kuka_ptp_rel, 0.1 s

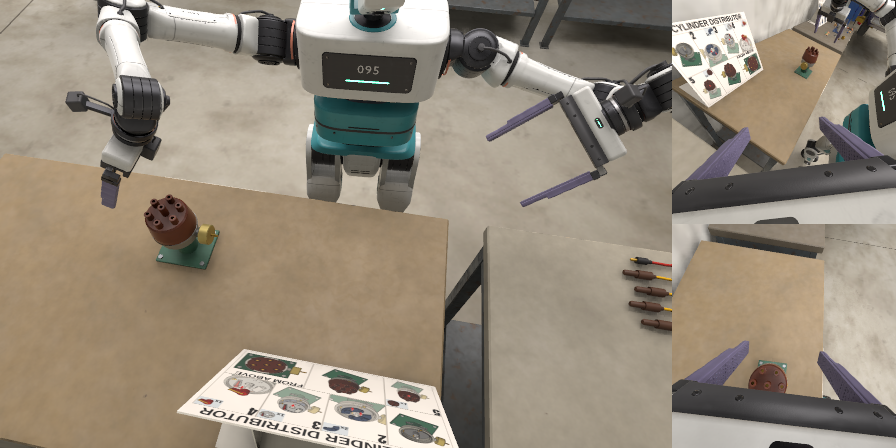R joints 137 56 -123 95 -91 114 120, 437 -474 256, -4 -51 -86, -100 8 0, 128. L joints 51 73 -8 104 -53 99 -9, 384 284 310, 18 -74 -65, -80 -49 34, 128. Torso joints 381. Camera 883 10 903, -50 -6 -86, -11 99 0

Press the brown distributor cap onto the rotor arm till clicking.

END
